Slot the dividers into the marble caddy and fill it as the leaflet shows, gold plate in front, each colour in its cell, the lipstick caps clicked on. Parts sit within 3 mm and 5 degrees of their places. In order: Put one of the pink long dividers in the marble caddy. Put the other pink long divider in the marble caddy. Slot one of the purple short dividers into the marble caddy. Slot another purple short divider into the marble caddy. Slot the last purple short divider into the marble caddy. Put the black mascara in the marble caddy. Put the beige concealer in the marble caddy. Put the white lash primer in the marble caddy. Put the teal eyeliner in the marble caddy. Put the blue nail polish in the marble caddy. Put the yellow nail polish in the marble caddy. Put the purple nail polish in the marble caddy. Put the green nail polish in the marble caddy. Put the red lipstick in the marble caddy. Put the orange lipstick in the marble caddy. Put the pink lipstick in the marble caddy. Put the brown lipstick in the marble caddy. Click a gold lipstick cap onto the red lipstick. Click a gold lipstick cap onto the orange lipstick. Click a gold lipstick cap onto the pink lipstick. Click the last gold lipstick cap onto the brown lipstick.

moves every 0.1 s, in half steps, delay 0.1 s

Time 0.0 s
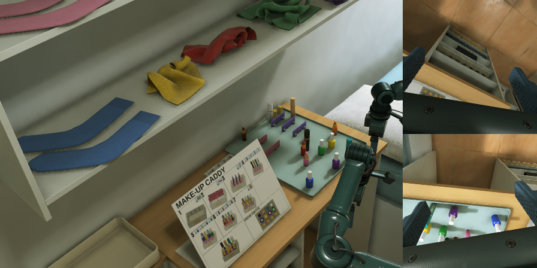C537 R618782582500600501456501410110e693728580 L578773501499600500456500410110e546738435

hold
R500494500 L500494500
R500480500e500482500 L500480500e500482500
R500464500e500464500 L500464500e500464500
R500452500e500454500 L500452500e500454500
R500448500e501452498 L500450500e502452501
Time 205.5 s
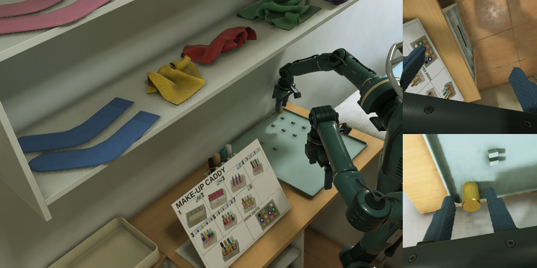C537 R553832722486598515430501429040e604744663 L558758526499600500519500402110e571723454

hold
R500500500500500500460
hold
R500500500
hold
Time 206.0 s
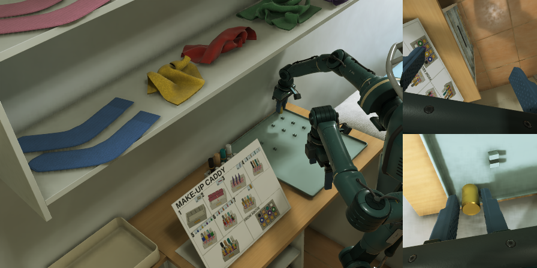C537 R553833722486598515430501429022e604744663 L558758526499600500519500402110e571723454

hold
hold
R500496500
R497482493
R491468480
R476460454500494500500
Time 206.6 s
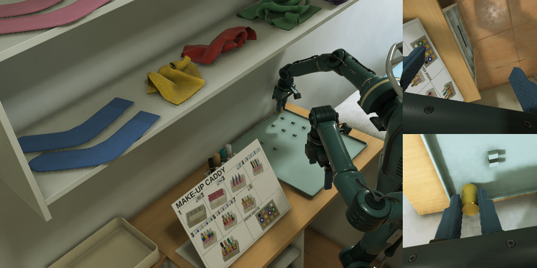C537 R552830721486598515430501429021e607741664 L558758526499600500519500402110e571723454

R461460428500488500500
R451466410500482500500
R448472405498478501500
R447478403498474501500
R447480401499474498500
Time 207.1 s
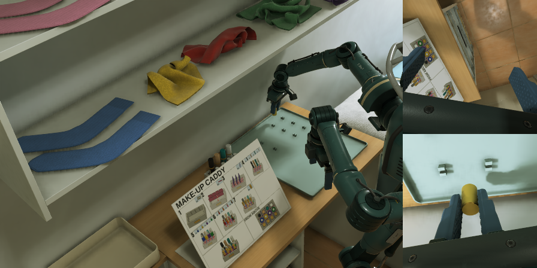C537 R541821700484598513441501419021e613737665 L558758526499600500519500402110e571723454

R446482400499474498500
R446482400500474500500
R448482401500474500500
R448480401500474500500
R447480401498474501500
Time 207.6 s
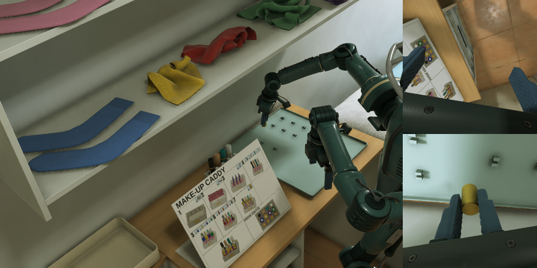C537 R526816673482598509462501407021e607739664 L558758526499600500519500402110e571723454

R447482401498474501500e455512490
R448482401500474500500e449510486
R448480401500474500500e443508483
R448484401500474500500e441510479
R448486401500474500500e439510474
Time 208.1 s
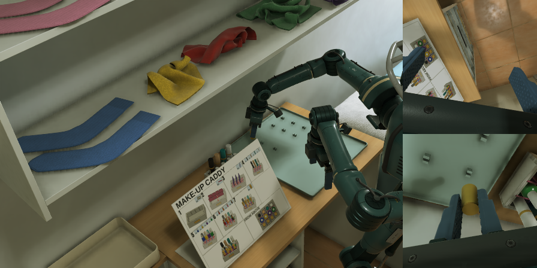C537 R511810644480598503488501401021e593742660 L558758526499600500519500402110e571722454

R450490404500478500500e436512468
R454498413500484500500e437510466
R465512435498490501500e451508470
R478518462
R492514484
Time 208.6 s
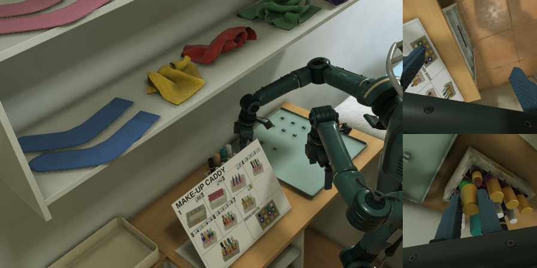C537 R500811625480598501501501400021e579745652 L558758526499600500519500402110e571722454

hold
hold
R500500500
hold
R500510500
R500518500
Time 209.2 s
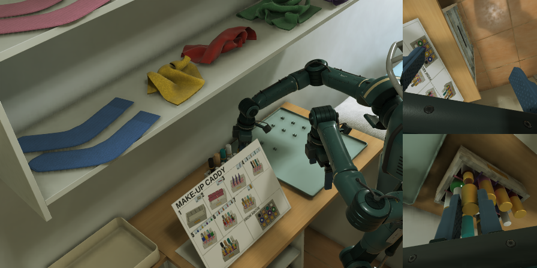C537 R500813624479598500501500400021e579745652 L558758526499600500519500402110e571722454

R500524500
R500526500
R501526502
R500520500
R500510500
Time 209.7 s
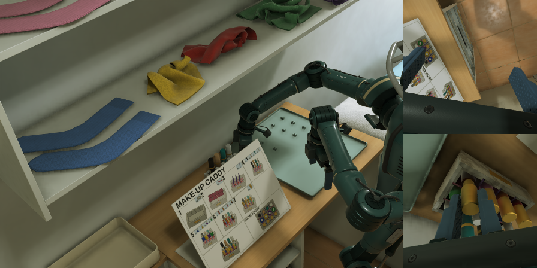C537 R500818624479598500501500400021e578747651 L558758526499600500519500402110e571722454

hold
hold
R500508500
R500514500
R500518500
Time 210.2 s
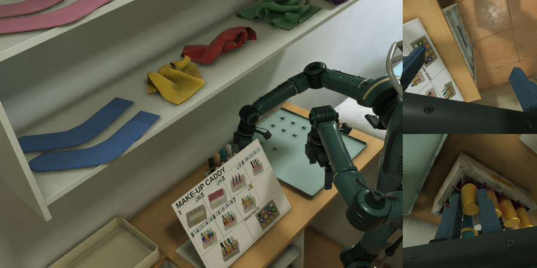C537 R500821624479598500501501400021e578748651 L558758526499600500519500402110e571722454

R498516501
R500520500
R500526500
R500526500
R500524500
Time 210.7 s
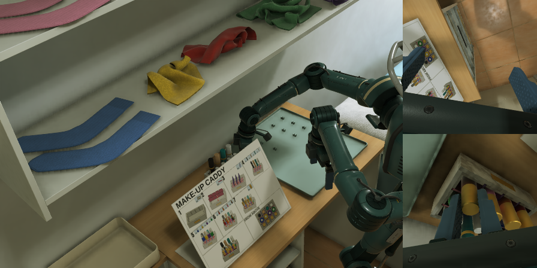C537 R500821624479598500501501400021e578748651 L558757526499600500519500402110e571722454

R501516502
R503508501
R503502501
R502494499
R502490499
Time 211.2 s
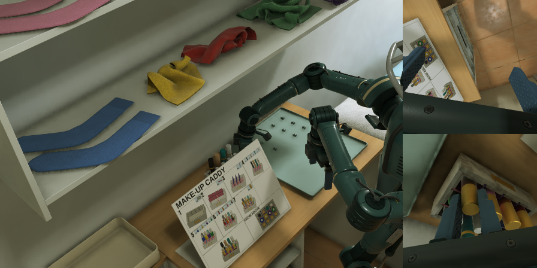C537 R500821624479598500501501400021e578748651 L558758526499600500519500402110e571722454

R500486500
hold
hold
hold
R498502501501500502500
R497506499
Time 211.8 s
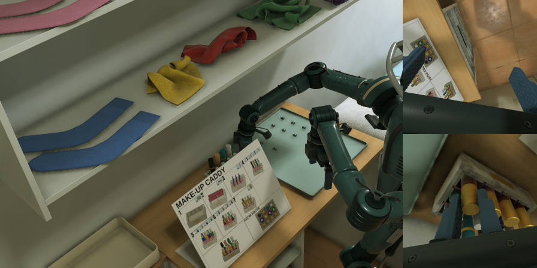C537 R500819624479598500501501400021e579747651 L558758526499600500519500402110e571722454

R499510498
R500510500
R500506500
hold
hold
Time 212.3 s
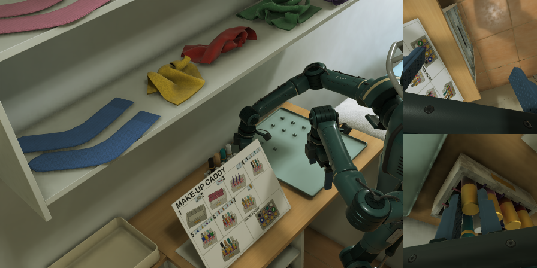C537 R500821624479598501501501400021e578748651 L558758526499600500519500402110e571722454

hold
R500500500500500500510
R500500500500500500509
hold
hold
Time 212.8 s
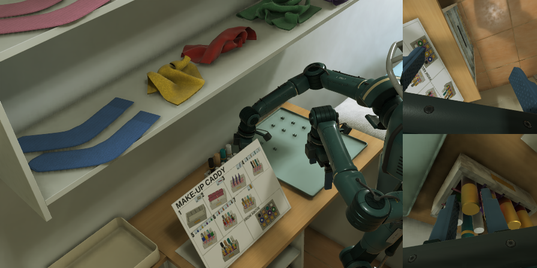C537 R500821624479598501501501400030e578748651 L558758526499600500519500402110e571722454

R500492500
R500474500
R506452504
R519436511
R537434522
R557440533
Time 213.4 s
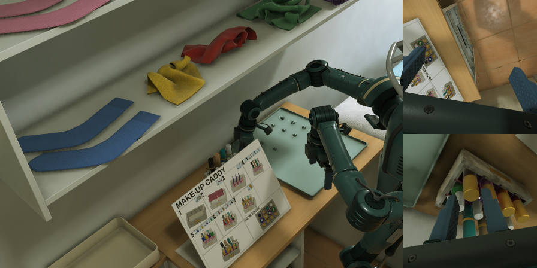C537 R502810625478598501501501400030e584744655 L558758526499600500519500402110e571722454

R574450540500500500540
R581458544500500500540
R581466544500500500540
R578474543500500500540
R565488534500500500540e569488516
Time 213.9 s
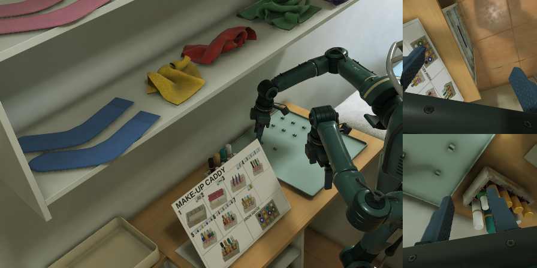C537 R522798636478597501501501400052e606738664 L558758526499600500519500402110e571722454

R544504523499500498533e545496510
R522510514e520500504
R507506506e505500502
Re500502500
hold
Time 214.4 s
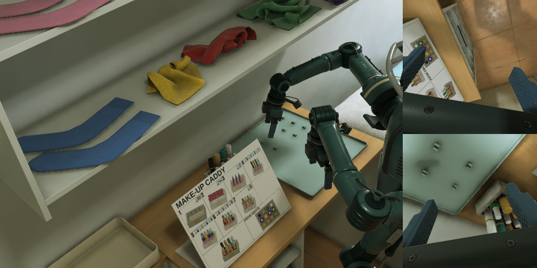C537 R530799641478598500501501400090e613737665 L558758526499600500519500402110e571723454

hold
hold
hold
hold
hold
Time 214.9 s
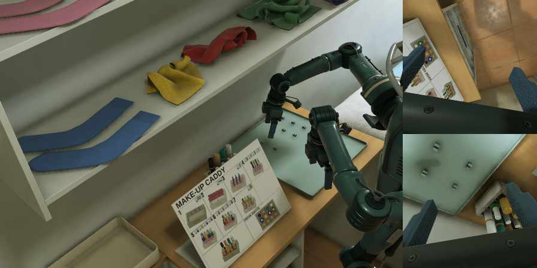C537 R530799641478598500501501400090e613738665 L558758526499600500519500402110e571723454

hold
hold
hold
hold
hold
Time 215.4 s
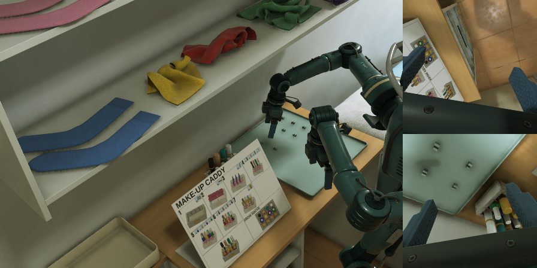C537 R530799641478598500501501400090e613738665 L558758526499600500519500402110e571723454

done
